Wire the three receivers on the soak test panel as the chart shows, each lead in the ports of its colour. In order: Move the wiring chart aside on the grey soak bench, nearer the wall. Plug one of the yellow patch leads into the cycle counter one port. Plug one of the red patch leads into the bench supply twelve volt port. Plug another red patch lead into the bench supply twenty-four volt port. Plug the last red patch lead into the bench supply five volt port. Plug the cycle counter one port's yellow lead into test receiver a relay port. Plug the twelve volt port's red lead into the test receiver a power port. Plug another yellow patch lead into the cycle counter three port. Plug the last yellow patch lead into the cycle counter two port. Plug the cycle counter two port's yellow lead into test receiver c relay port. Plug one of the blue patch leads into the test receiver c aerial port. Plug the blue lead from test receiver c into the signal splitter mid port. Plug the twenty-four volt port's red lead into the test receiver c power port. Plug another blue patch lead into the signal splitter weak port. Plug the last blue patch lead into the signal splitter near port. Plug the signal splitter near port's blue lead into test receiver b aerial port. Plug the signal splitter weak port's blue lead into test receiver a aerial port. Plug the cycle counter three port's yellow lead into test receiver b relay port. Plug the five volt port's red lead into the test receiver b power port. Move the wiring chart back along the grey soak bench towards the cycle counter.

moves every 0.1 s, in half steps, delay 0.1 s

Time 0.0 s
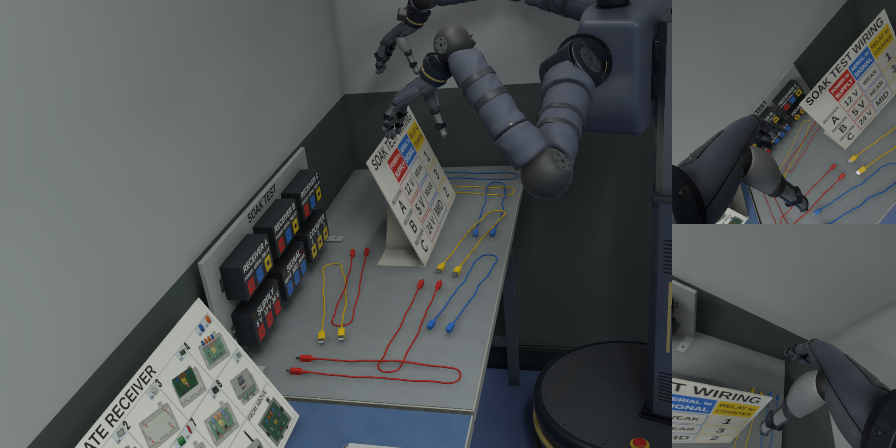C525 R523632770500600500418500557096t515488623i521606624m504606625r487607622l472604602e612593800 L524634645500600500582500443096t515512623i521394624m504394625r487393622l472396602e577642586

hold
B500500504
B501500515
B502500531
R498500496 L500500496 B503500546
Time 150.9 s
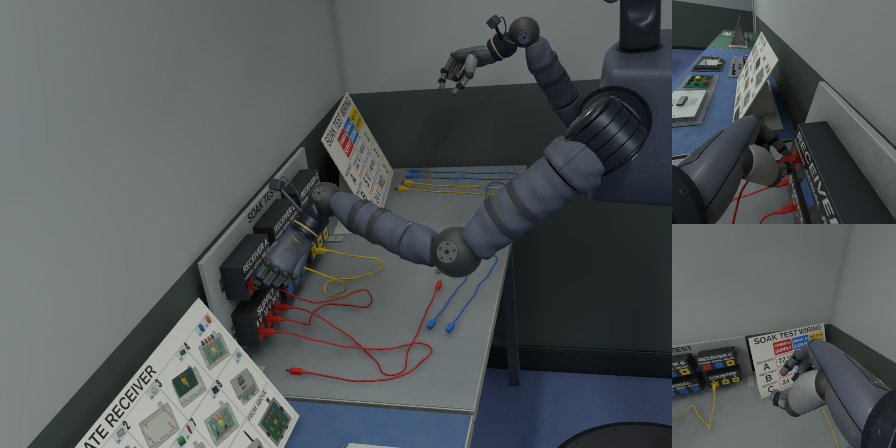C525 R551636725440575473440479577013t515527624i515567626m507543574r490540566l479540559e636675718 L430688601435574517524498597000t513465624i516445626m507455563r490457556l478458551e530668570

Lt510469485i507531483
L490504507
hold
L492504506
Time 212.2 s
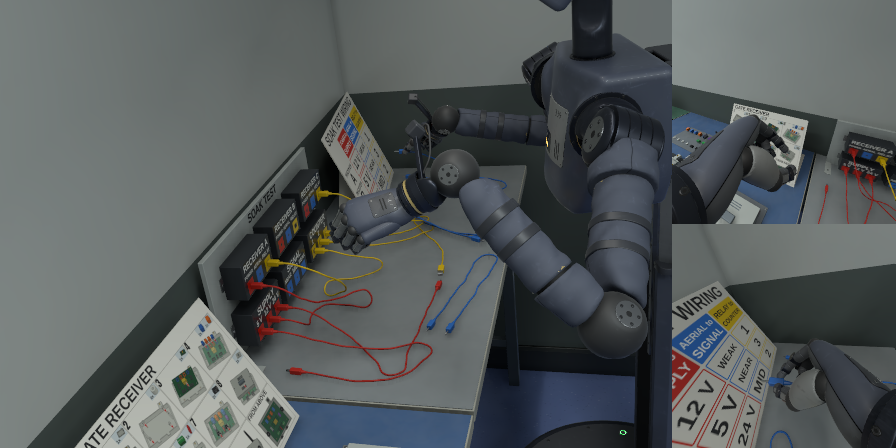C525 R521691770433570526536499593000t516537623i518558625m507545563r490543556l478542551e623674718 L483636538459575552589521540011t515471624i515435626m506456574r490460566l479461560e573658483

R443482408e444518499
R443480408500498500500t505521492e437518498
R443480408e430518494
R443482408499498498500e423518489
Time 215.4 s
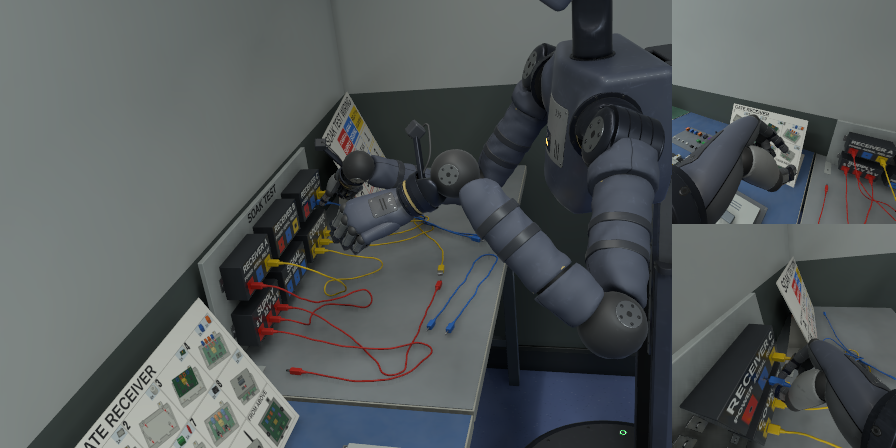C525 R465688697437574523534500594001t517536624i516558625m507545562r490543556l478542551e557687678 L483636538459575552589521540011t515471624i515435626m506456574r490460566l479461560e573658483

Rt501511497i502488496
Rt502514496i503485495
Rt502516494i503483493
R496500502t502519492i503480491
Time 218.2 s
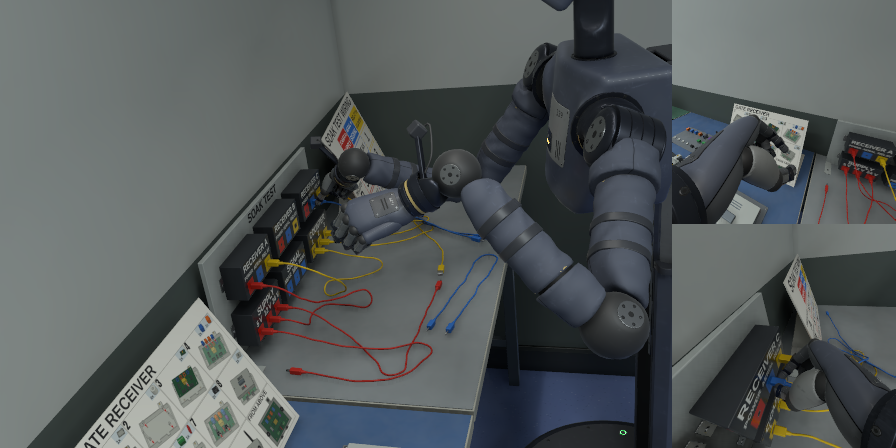C525 R462688699436574520532502595000t515537623i516557625m507545562r490543556l478542551e555686679 L484636538459575552589521540011t515471624i515435626m506456574r490460566l479461560e573658483

hold
R498502501
R506500499
hold
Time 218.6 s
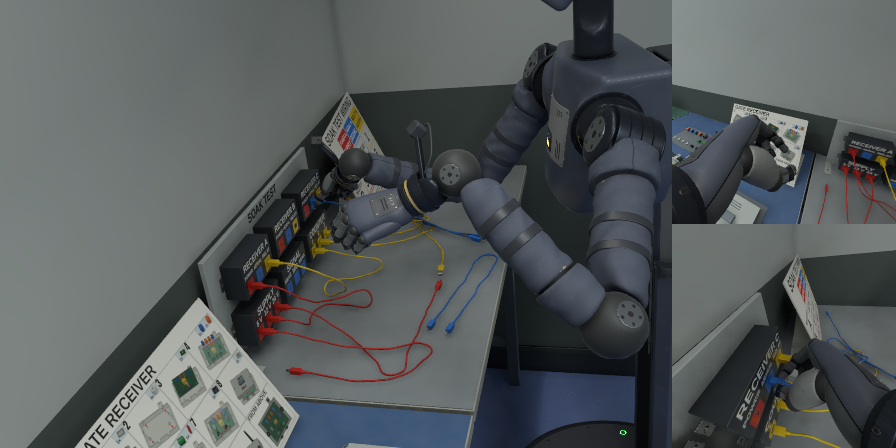C525 R462688698436574520532502595000t517537623i516557625m507545562r490543556l478542551e556686679 L484636538459575552589521540011t515471624i515435626m506456574r490460566l479461560e573658483

R500500500t504521492i504479491
Rt501507498i501493498
Rt500499500i500501500
Rt500498500i500502500
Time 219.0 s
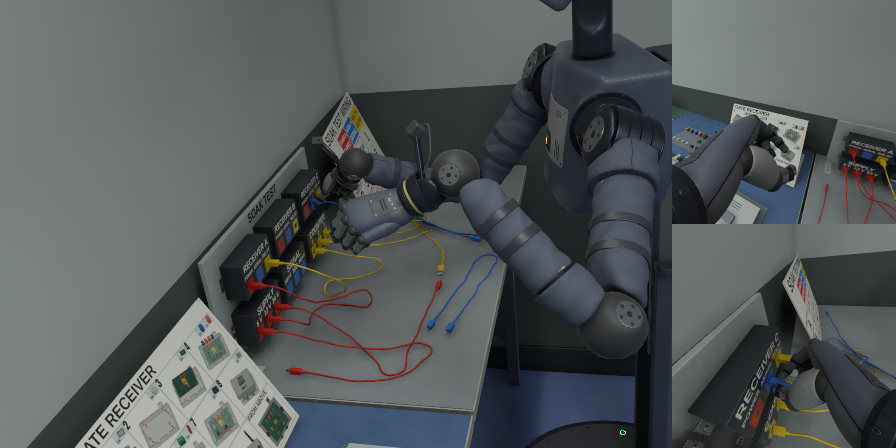C525 R462688698436574520532502595001t517536624i516558625m507545562r490543556l478542551e556686679 L483636538459575552589521540011t515471624i515435626m506456574r490460566l479461560e573658483

Rt500497500i500503500
R500500500t500496500i499503500
hold
Rt500497500i500502500m500499504r500499504l500499503
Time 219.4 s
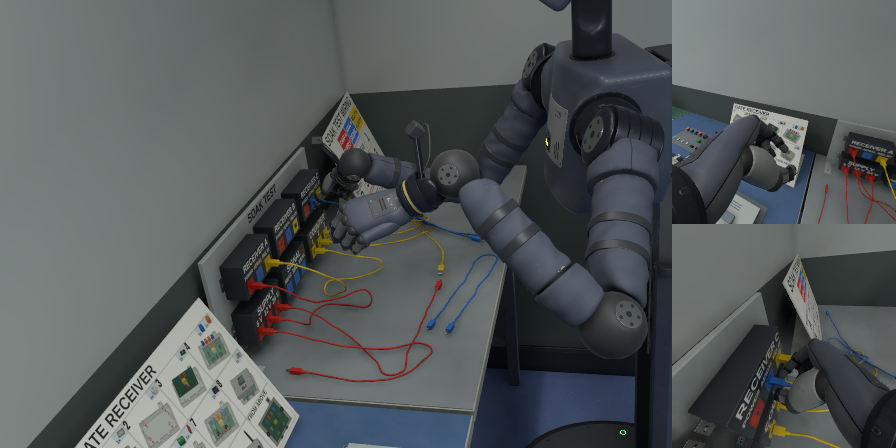C525 R462688698436574520532502595006t516532624i515562625m507545562r490543556l478542551e556686679 L483636538459575552589521540011t515471624i515435626m506456574r490460566l479461560e573658483

Rt499498500i500502500
Rm500499508r500498507l501498506
Rm500500505r500500504
Rt499499501r500501503l500500503
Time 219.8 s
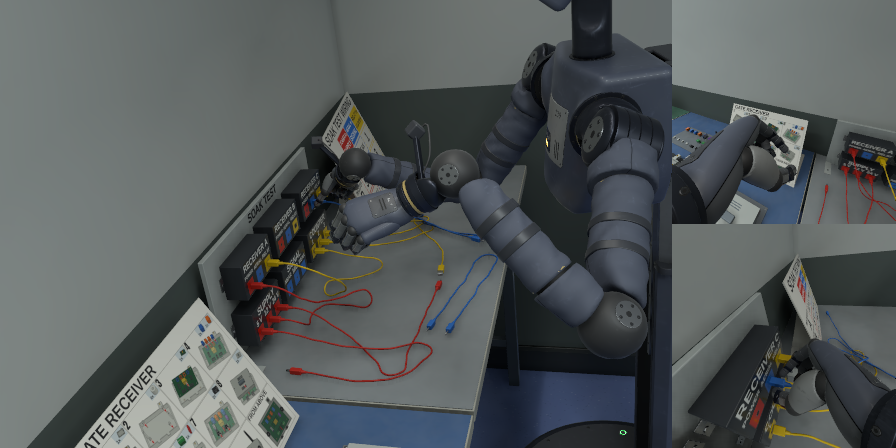C525 R462688699436574520532502595009t516530624i515564625m507543569r490541562l479540556e556686679 L483636538459575552589521540011t515471624i515435626m506456574r490460566l479461560e573658483

Rm500500502r500500502l500500502
R502496499t500498500i500502500l500500502
R510478497m499500502
R521458497497500499500m499500502r500499501
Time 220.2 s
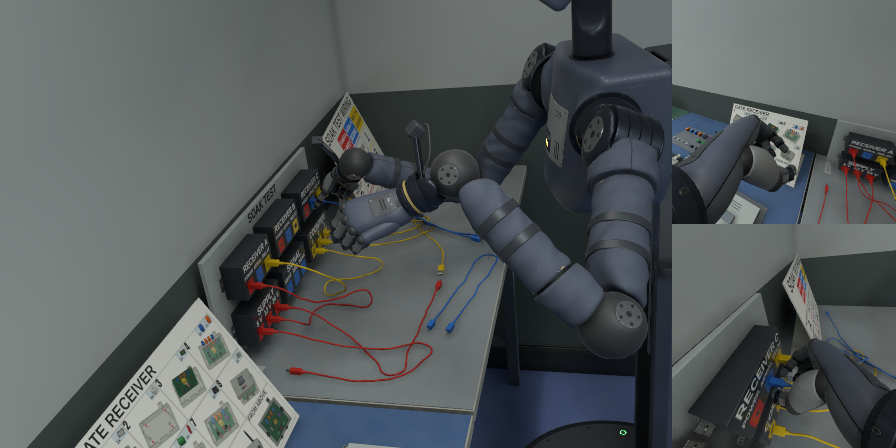C525 R462688698436574520532502595010t515529625i515565625m507543571r490541564l478539559e556686679 L483636538459575552589521540011t515471624i515435626m506456574r490460566l479461560e573658483

R537438506494500496500t500499500m500500502
R549432523490500494500m500500502r500499501e495494509
R554454551489500492500e506502513
R553482576489498492500r500500501e519510511
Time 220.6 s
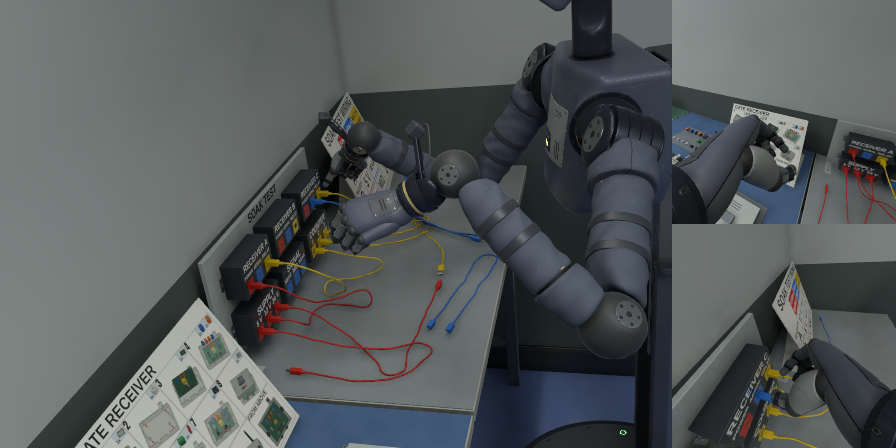C525 R471675701438577516532506595013t515527624i516566625m506543574r490540565l478539559e555685680 L483636538459575552589521540011t515471624i515435626m506456574r490460566l479461560e573658483

R551506591489498492500e527514514
R548516592489500492500
R548522592491500491500
R545524592491498491500
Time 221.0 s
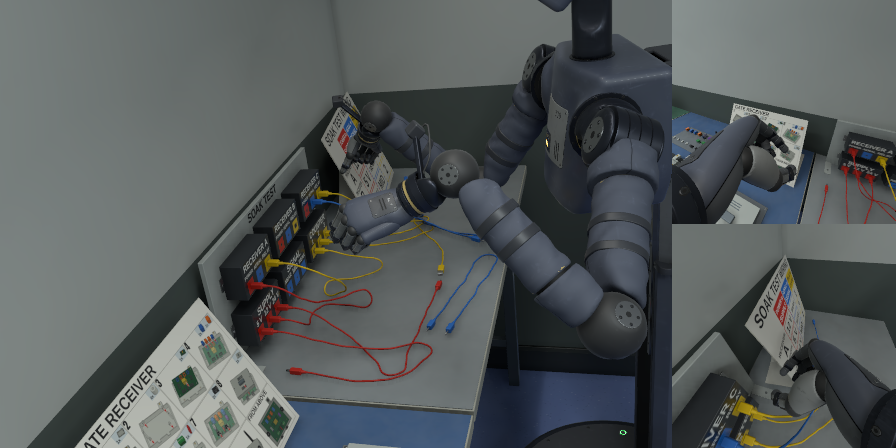C525 R482676720443582509531512594013t515527624i516566625m506543574r490540566l478539559e561688684 L483636538459575552589521540011t515471624i515435626m506456574r490460566l479461560e573658483

R544528590489498492500
R544532590489498492500
R545536587489498492500e536496540
R545536587489498492500e536494542
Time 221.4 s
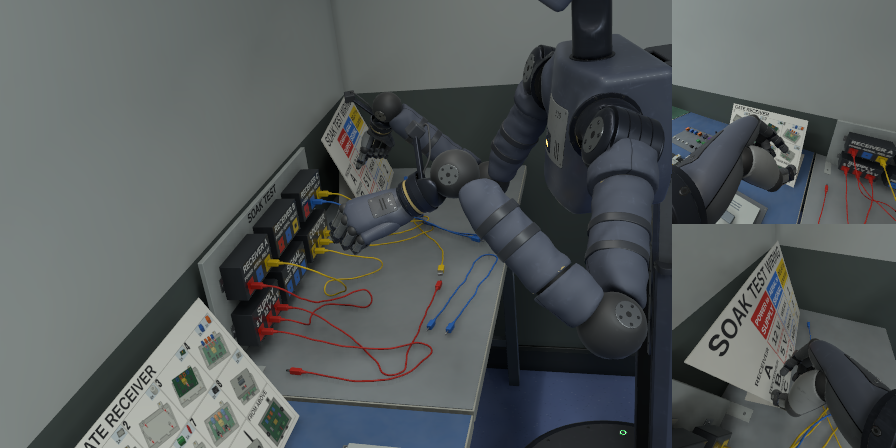C525 R491683739448586501530517594013t515527624i516567625m506543574r490540566l478539559e567688692 L483636538459575552589521540011t515471624i515435626m506456574r490460566l479461560e573658483

R543536588489498492500
R543536588491498491500
R545536587491498491500
R545534587490498494500
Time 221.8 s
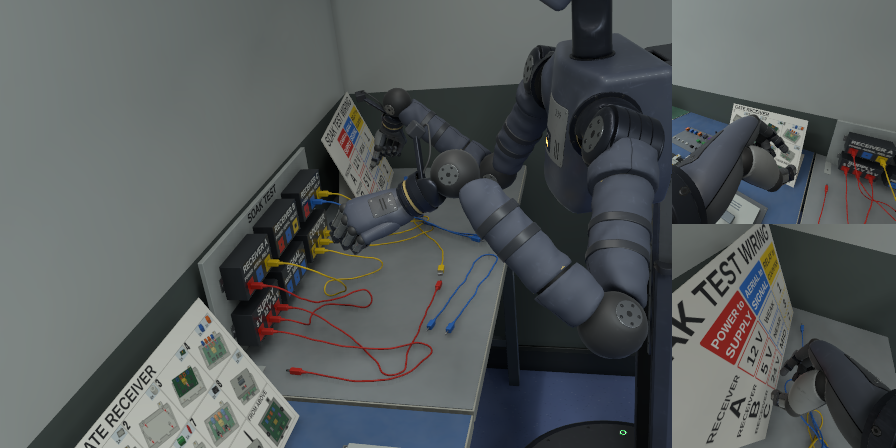C525 R501691757454588493529523593013t515527624i516567625m506543574r490540566l478539559e574687701 L483636538459575552589521540011t515471624i515435626m506456574r490460566l479461560e574658483

R544534590490498494500
R544534590491498491500
R546532589491498491500
R545530587492496493500e514466551
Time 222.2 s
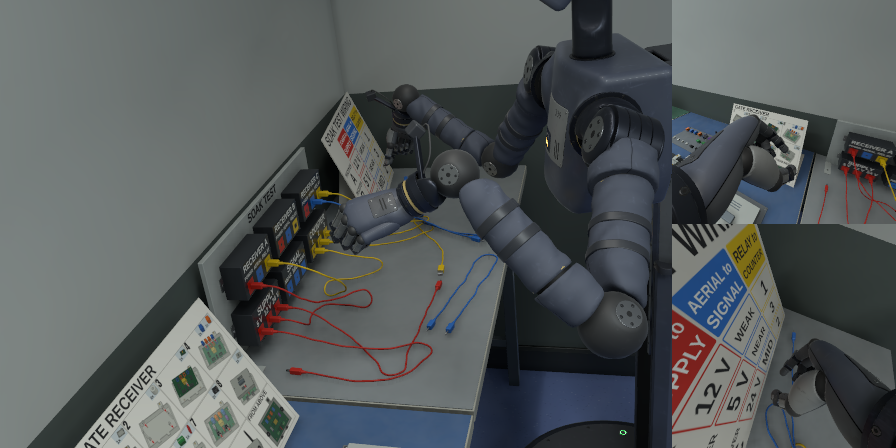C525 R511699776459590485529528591013t515527624i516567625m506543574r490540566l478539559e577682709 L483636538459575552589521540011t515471624i515435626m506456574r490460566l479461560e574658483

R543530588492496493500
R541534587492498493500
R531538572493498495500
R518542554
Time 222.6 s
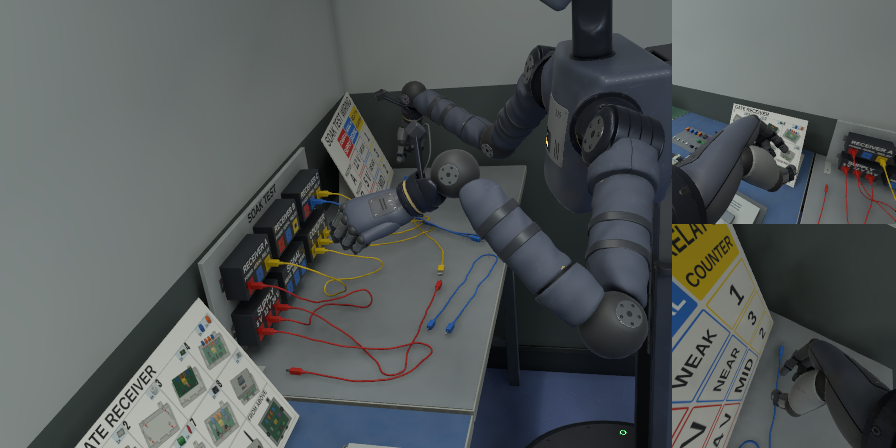C525 R520706794464591477528534590013t515527624i516567625m506543574r490540566l478539559e579674720 L483636538459575552589521540011t515471624i515435626m506456574r490460566l479461560e574658483

R504540531499500498500
R495534512
R492520502
hold
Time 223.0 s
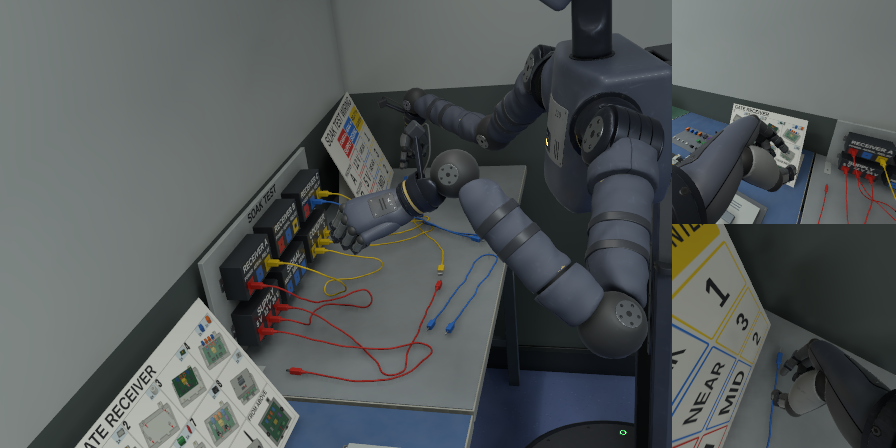C525 R521714800465590475528535589013t515527624i516567625m506543574r490540566l478539559e577669723 L483636538459575552589521540011t515471624i515435626m506456574r490460566l479461560e573658483

hold
hold
R496514495
R489528492
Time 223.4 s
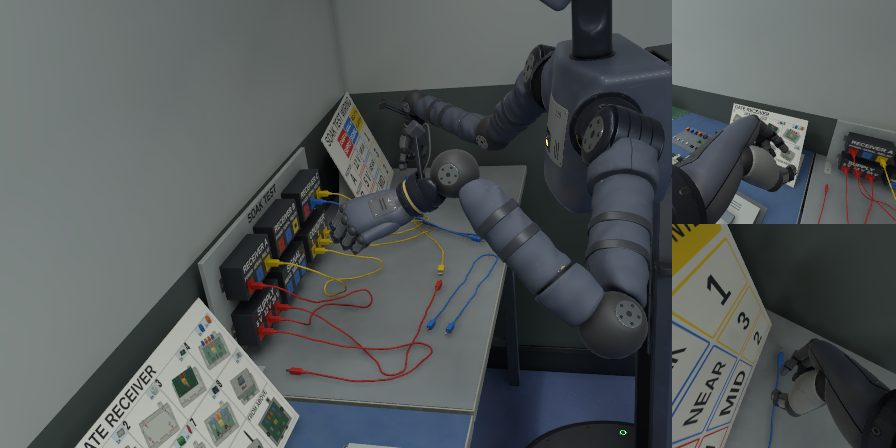C525 R520714800465591476528534590013t515527624i516567625m506543574r490540566l478539559e577670723 L483636538459575552589521540011t515471624i515435626m506456574r490460566l479461560e573658483

R483544488
R480550487
R483546488
R489534492
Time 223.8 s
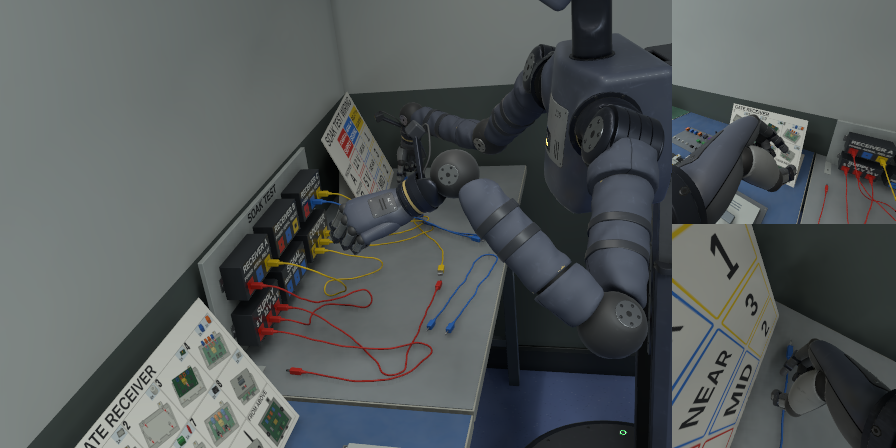C525 R517724797465591476528535589013t515527624i516567625m506543574r490540566l478539559e575671721 L483636538459575552589521540011t515471624i515435626m506456574r490460566l479461560e573658483

R496520495
R498510496
R505506496
R513506489i499500500
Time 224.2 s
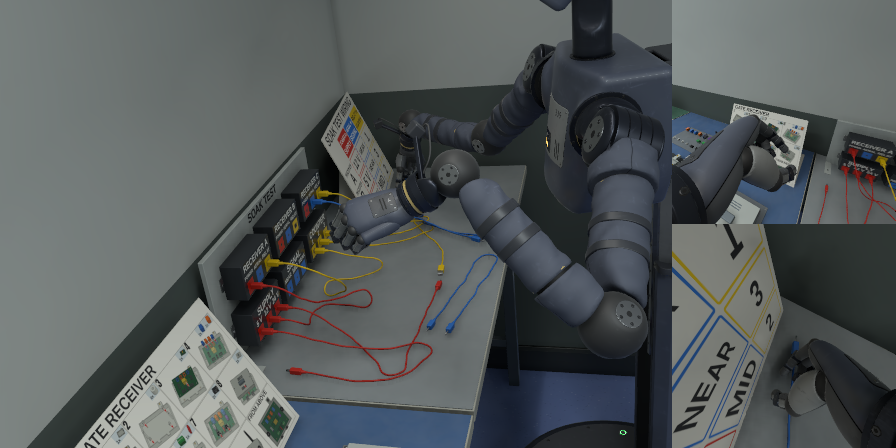C525 R516727797465591476528534590013t515527624i516566625m506543574r490540566l478539559e573671720 L483636538459575552589521540011t515471624i515435626m506456574r490460566l479461560e573658483

R524504481
R535504476
R539504474i499502501
R540504473i499503501
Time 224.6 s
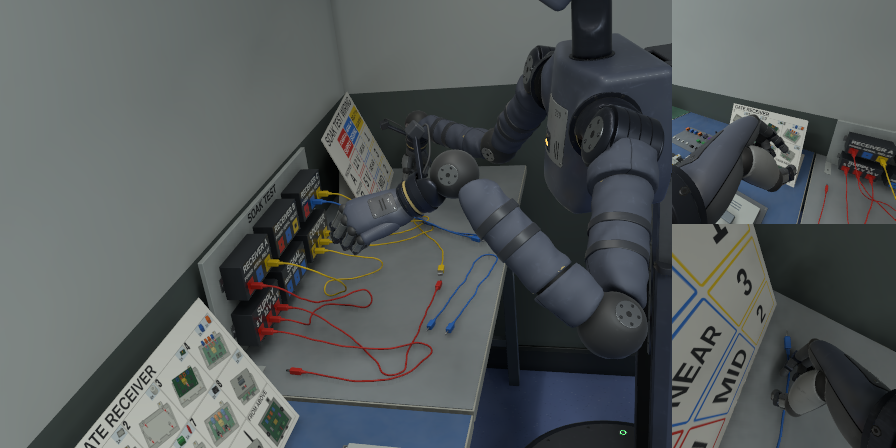C525 R521727793465591477528534590012t515527624i515564625m506543574r490540566l478539559e579676717 L483637538459575552589521540011t515471624i515435626m506456574r490460566l479461560e574658483

R540504473
R540504473
R540504473
R540504473i499504500
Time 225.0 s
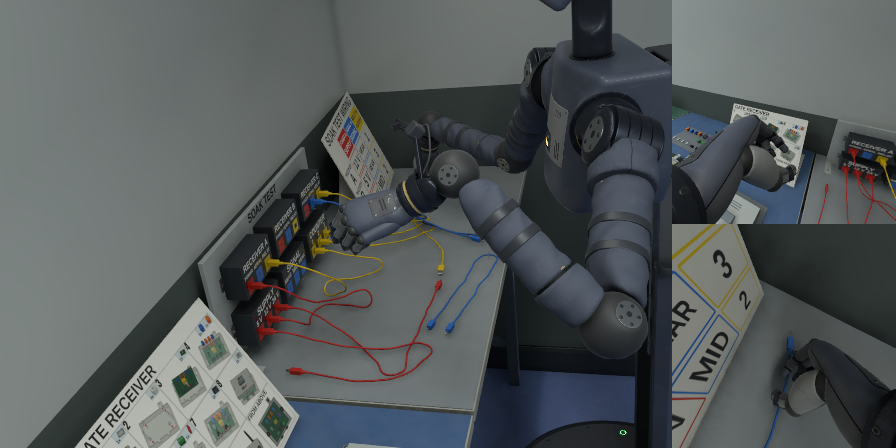C525 R529727788465591477528534590012t515527624i515565625m506543574r490540566l478539559e587682713 L483637538459575552589521540011t515471624i515435626m506456574r490460566l479461560e573658483

R540504472
R540504472
R540504473i499503501
R539504474i499503501
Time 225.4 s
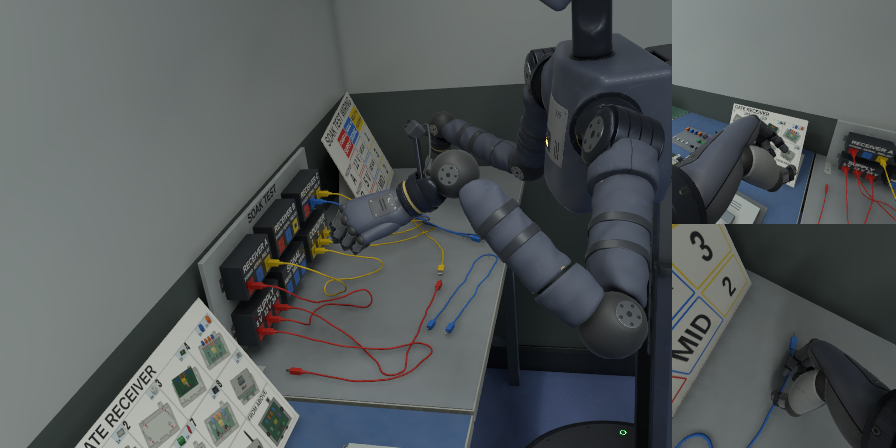C525 R537727782465591477528534590013t515527624i515566625m506544574r490540566l478539559e595687708 L483637538459575552589521540011t515471624i515435626m506456574r490460566l479461560e573658483

R532504480e534510483
R522502485
R505482497
R492462506
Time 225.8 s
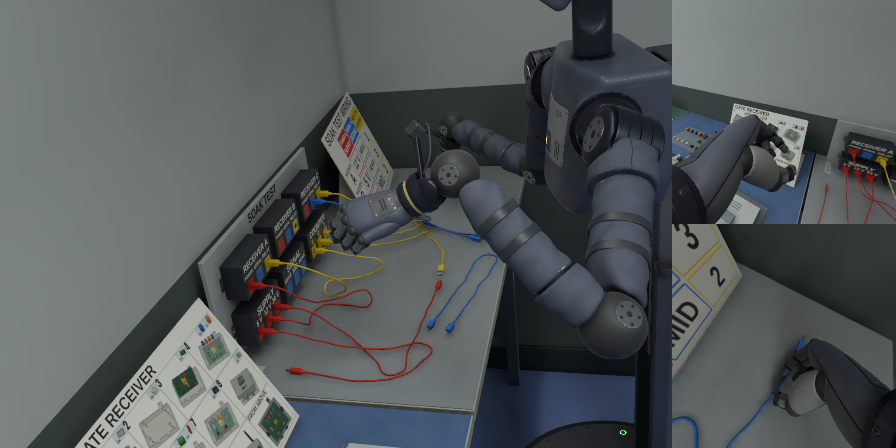C525 R542727779465591477528534590013t515527624i515567626m506544574r490540566l478539559e601689704 L483636538459575552589521540011t515471624i515435626m506456574r490460566l479461560e573658483

R490464507i500499500
hold
hold
Ri500499499
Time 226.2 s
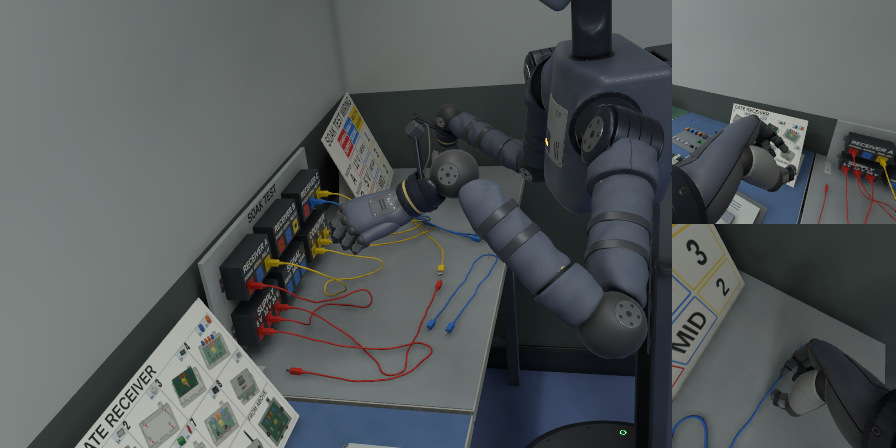C525 R541722780465591476528534590013t515527624i515567626m506544574r490540566l478539559e600688706 L483637538459575552589521540011t515471624i515435626m506456574r490460566l479461560e573658483

R500496500
R501476497503498501500i500499500
R502454490504494500500
R491438469508484503500
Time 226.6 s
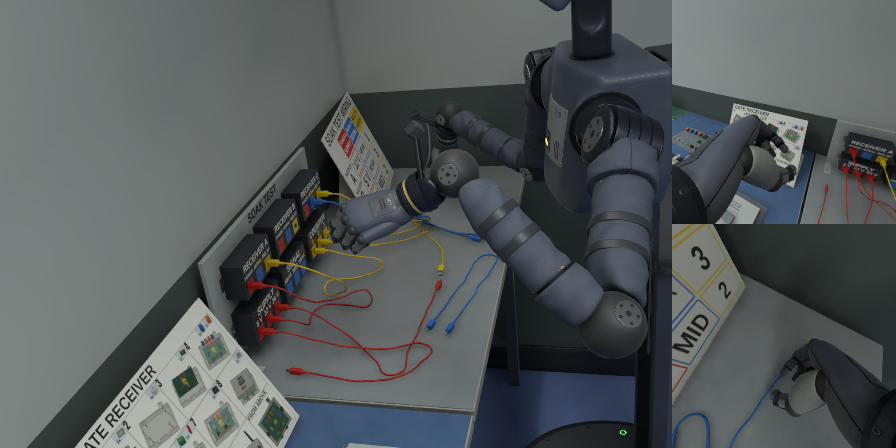C525 R541718779465591477527533590013t515527624i515566625m506544574r490540566l478539559e600688706 L483636538459575552589521540011t515471624i515435626m506456574r490460566l479461560e573658483

R476432447512476505500
R466436432512472507500
R459440426512470507500
R457444425511470508500e509506491
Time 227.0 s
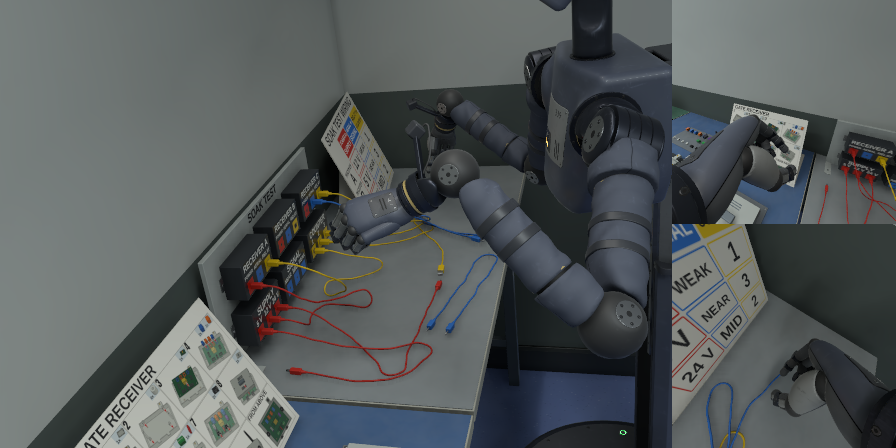C525 R536704768466592479510526596013t515527624i515566626m506544574r490540566l478539559e603689704 L483636538459575552589521540011t515471624i515435626m506456574r490460566l479461560e573658483

R457444425511470508500
R458444425510468511500
R456444424510468511500
R456444424508470512500
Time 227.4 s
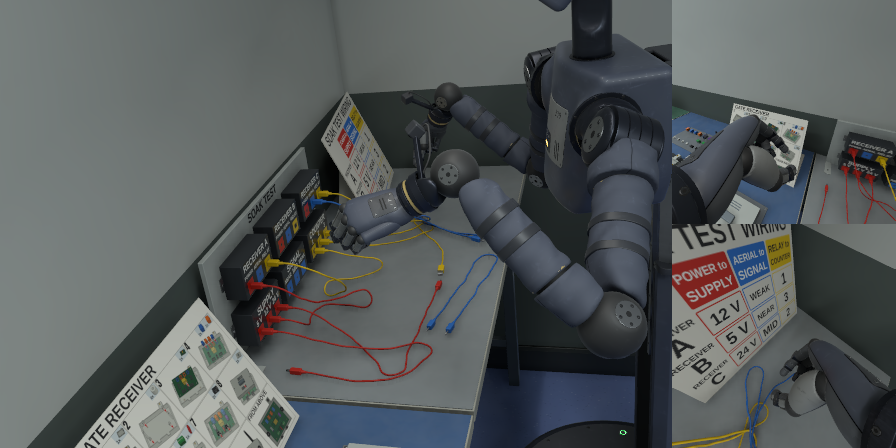C525 R527692752464591479486517598013t515527624i515566626m506544574r490540566l478539559e604691702 L483636538459575552589521540011t515471624i515435626m506456574r490460566l479461560e573658483

R456444424509468513500
R456444424509468513500
R456442424507468514500
R456442424505468515500
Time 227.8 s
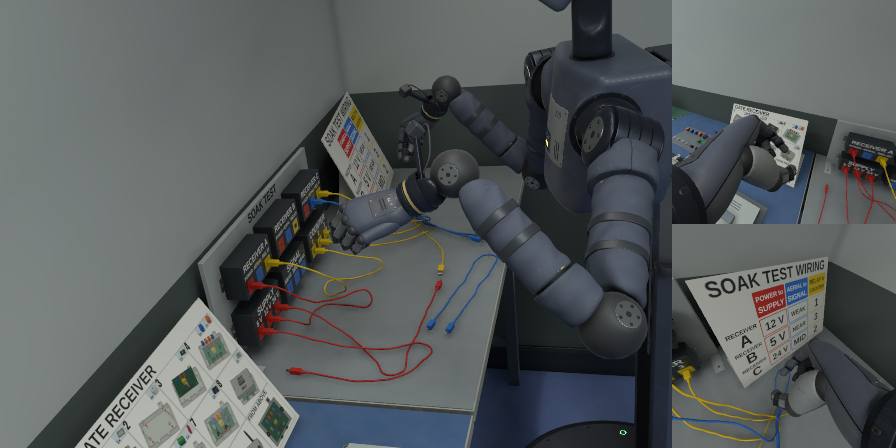C525 R517680735461589477463508593013t515527624i515566626m506544574r490540566l478539559e601691702 L483636538459575552589521540011t515471624i515435626m506456574r490460566l479461560e573658483

R456444424505468515500
R455444422505466515500e468490511
R455442422503466516500
R458442423503466516500
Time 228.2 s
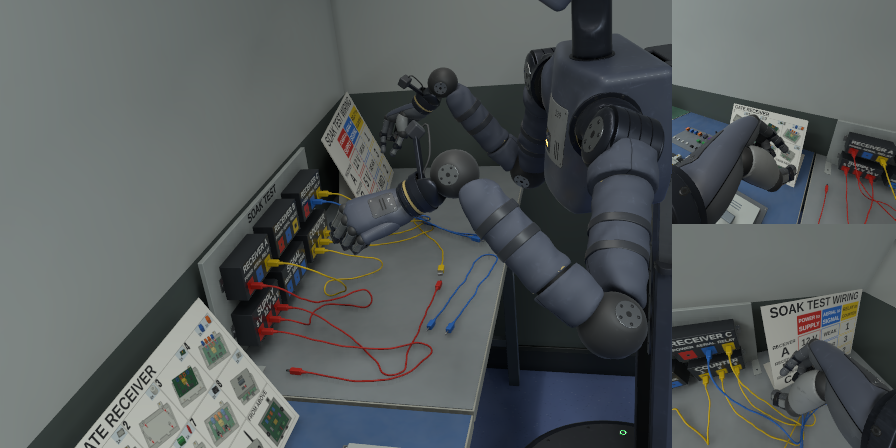C525 R507668718458586471441499581013t515527624i515566626m506544574r490540566l478539559e594690703 L483636538459575552589521540011t515471624i515435626m506456574r490460566l479461560e573658483

R456442424502466517500
R456442424501466515500
R454444425499466516500
R455444426499466516500
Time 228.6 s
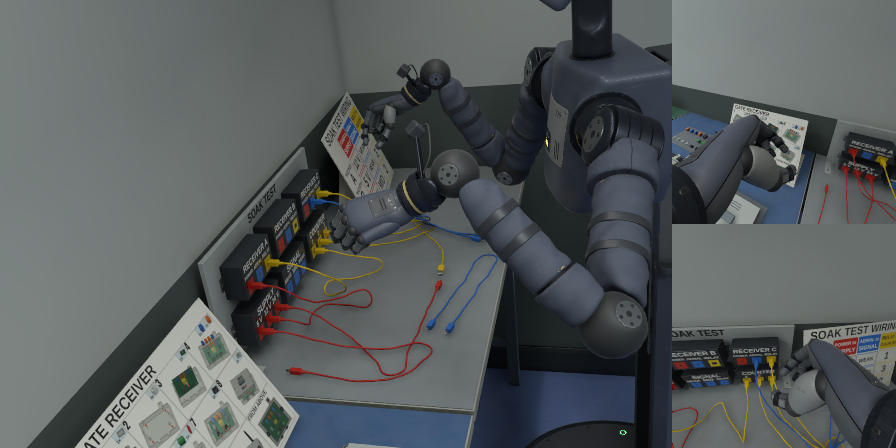C525 R498655701457582462424490564013t515527624i515566626m506544574r490540566l478539559e583687705 L483636538459575552589521540011t515471624i515435626m506456574r490460566l479461560e573658483

R457444425497466517500
R457444425496468515500
R458446427497472513500
R463452438497484508500
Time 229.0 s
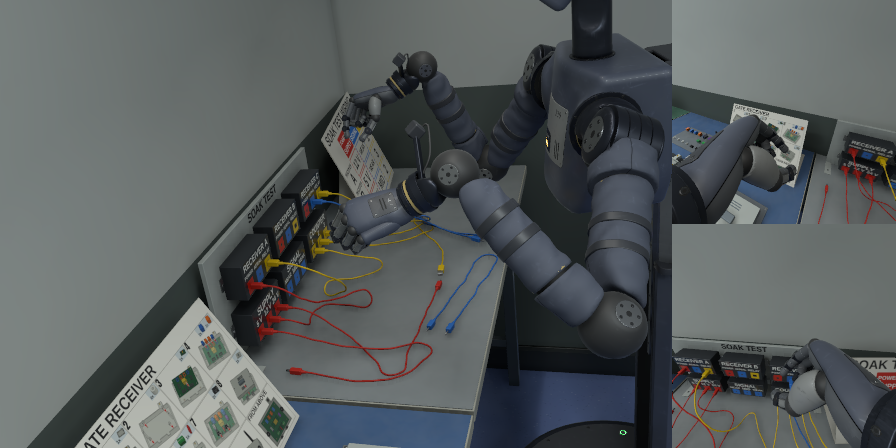C525 R489643684459576450412481544013t515527624i515566626m506544574r490540566l478539559e570683705 L483636538459575552589521540011t515471624i515435626m506456574r490460566l479461560e573658483

R471462450
R484480472
R496492491501500502500
hold
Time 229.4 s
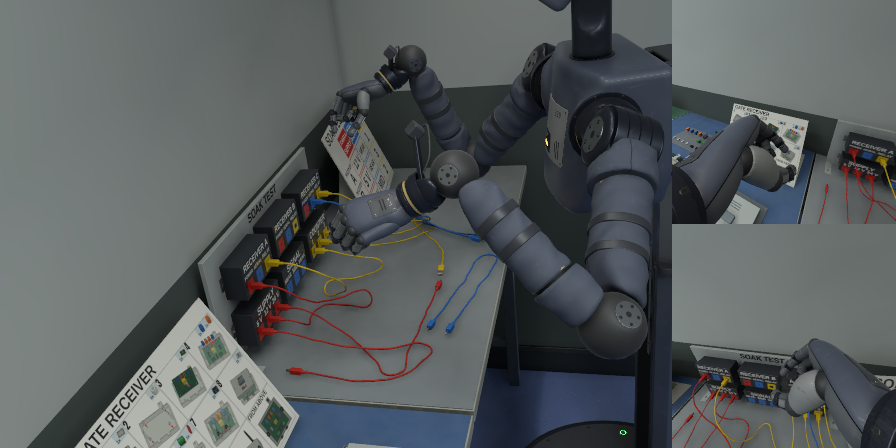C525 R483637675459575448411480540013t515527624i515566626m506544574r490540566l478539559e559678703 L483637538459575552589521540011t515471624i515435626m506456574r490460566l479461560e573658483

hold
hold
hold
B497500498
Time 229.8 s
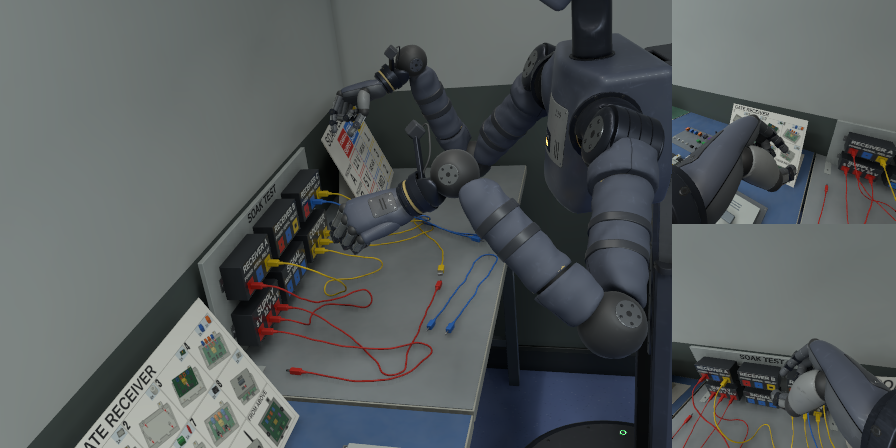C525 R483637676459575448411479540013t515527624i515566626m506544574r490540566l478539559e559678703 L483636538459575552589521540011t515471624i515435626m506456574r490460566l479461560e573658483

B488500491
B476500480
R510496502 B463501467
L511494503 B452502457
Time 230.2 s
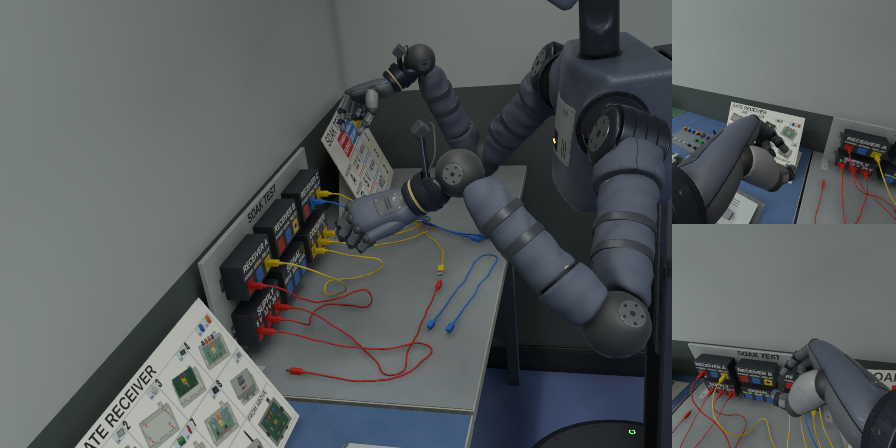C525 R491637679458575450412479543013t515527624i515566626m506544574r490540566l478539559e566678704 L487637541461575554591520537011t515471624i515435626m506456574r490460566l479461560e576658484

R510496506 B444503452
B438503449
B435504447
L502500499 B436504448
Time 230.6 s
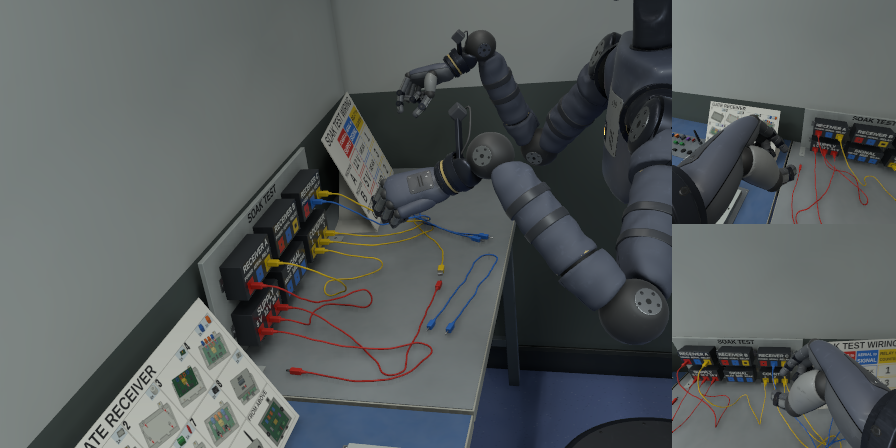C525 R528637695451575456419479554013t515527624i515566626m506544574r490540566l478539559e602678709 L505637559469575558595521524011t515471624i515435626m506456574r490460566l479461560e583658489

B439504451
B445503458
R496502498 L496502498 B453502465
B464502474
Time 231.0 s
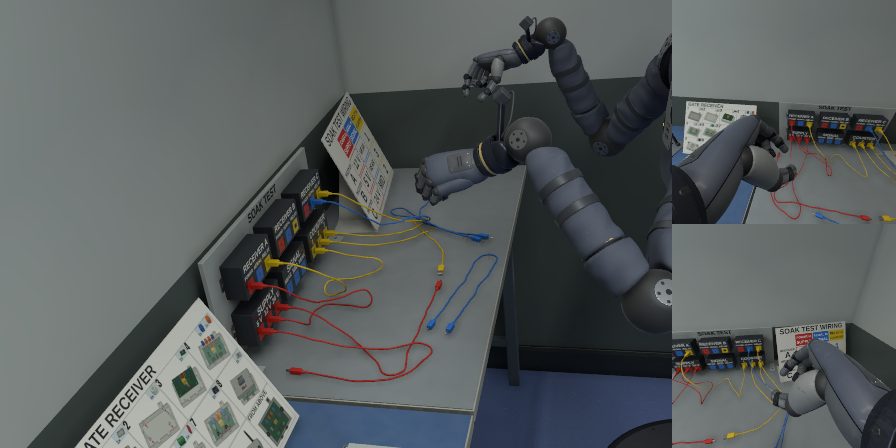C525 R567636705445575463427479565013t515527624i515566626m506544574r490540566l478539559e644678708 L525636574477575562597521511011t515471624i515435626m506456574r490460566l479461560e592658494

B476501482
R492502500 L493502499 B490501493
B501501495
L492504500 B510501485
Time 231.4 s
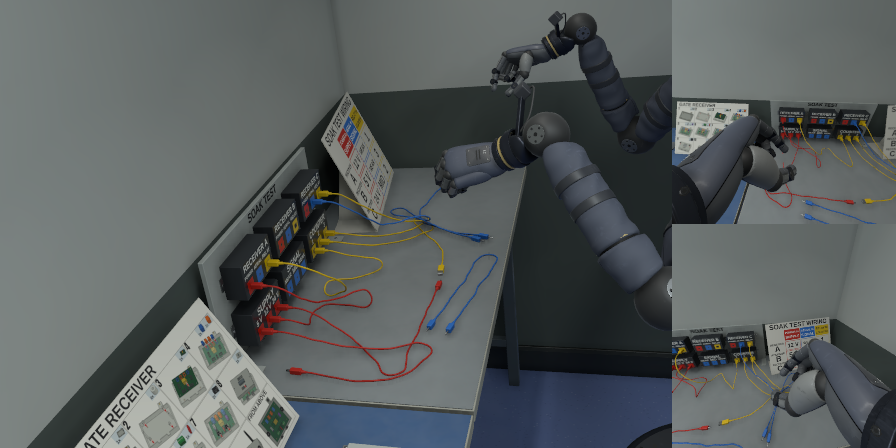C525 R580636707443575466431478569013t515527624i515566626m506544574r490540566l478539559e660678706 L532636577480575563597521506011t515471624i515435626m506456574r490460566l479461560e597658495

B516501471
L499500504 B522500458
R503502505 L502500507 B528500446
L499500507 B533499437
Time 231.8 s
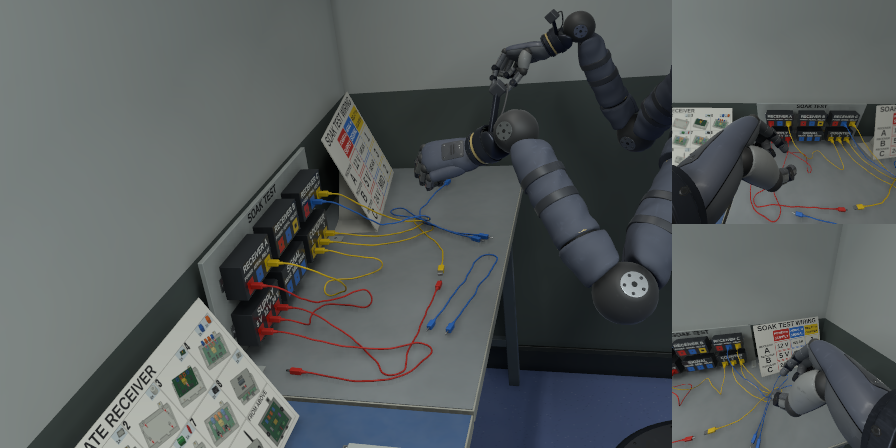C525 R583636718441575471437479574013t515527624i515566626m506544574r490540566l478539559e662678709 L524636593485575565598521498011t515471624i515435626m506456574r490460566l479461560e585658503

B537498429
R498502503 L498502503 B540498423
B543497420
R504500502 B544497417
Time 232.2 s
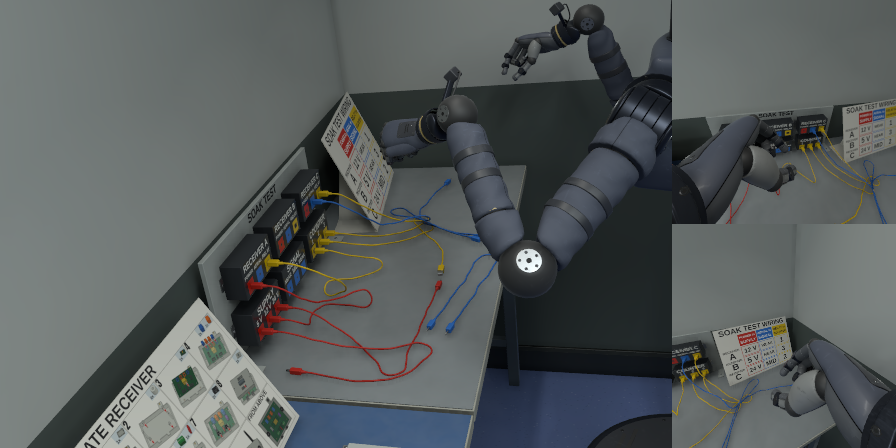C525 R594637742436575483453479586013t515527624i515566626m506544574r490540566l478539559e671678717 L511637632499575566595521478011t515471624i515435626m506456574r490460566l479461560e554658530

B543497418
B542497421
B540497425
B537497431
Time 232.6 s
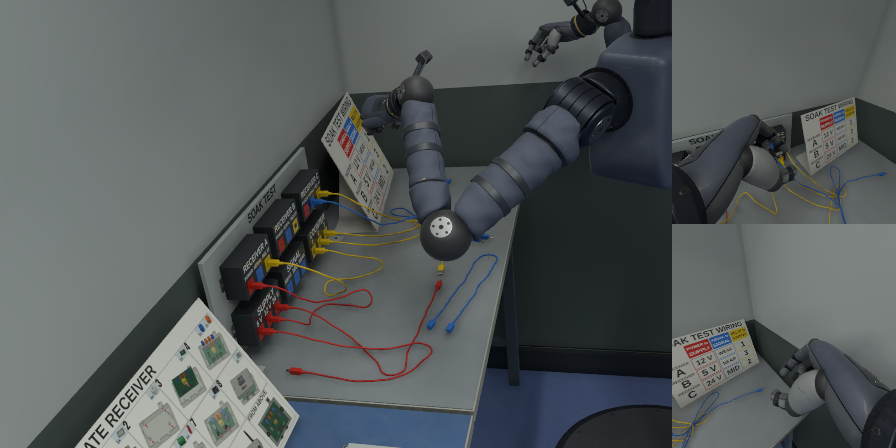C525 R615637766434575499474479594013t515527624i515566626m506544574r490540566l478539559e683678724 L508637678514575565588521457011t515471624i515435626m506456574r490460566l479461560e526658569

B532498440
B527498451
R500498496 B521499462
L501498494 B514499474
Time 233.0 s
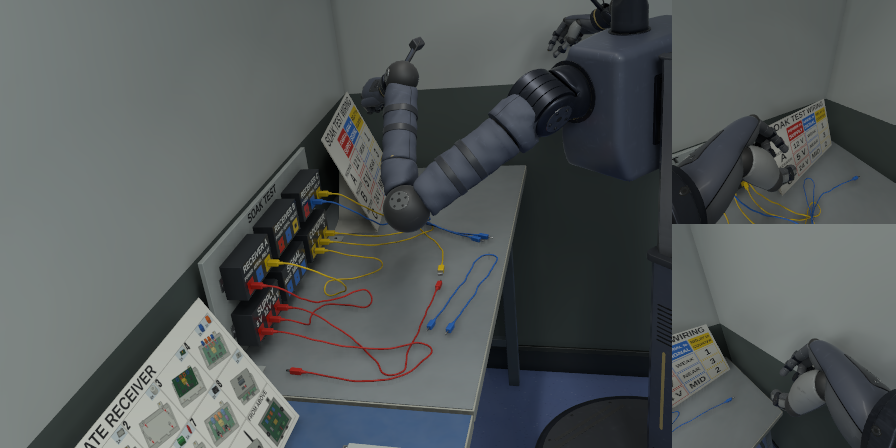C525 R631637779435575508488479597013t515527624i515566626m506544574r490540566l478539559e693678728 L512637709524575562580521444011t515471624i515435626m506456574r490460566l479461560e511658603

R498498496 L498498494 B507499487
R498498496 L498498492
hold
hold
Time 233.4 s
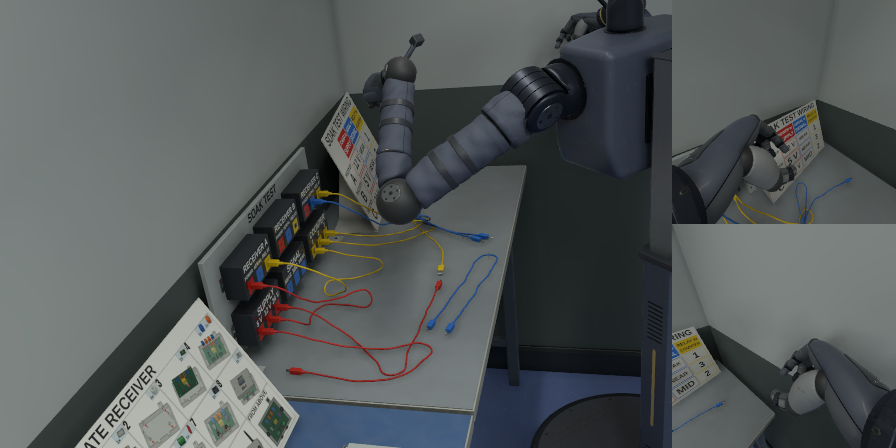C525 R636637783435575512494479598013t515527624i515566626m506544574r490540566l478539559e696678728 L514637718527575560577521440011t515471624i515435626m506456574r490460566l479461560e508658613

hold
R500500502
hold
hold
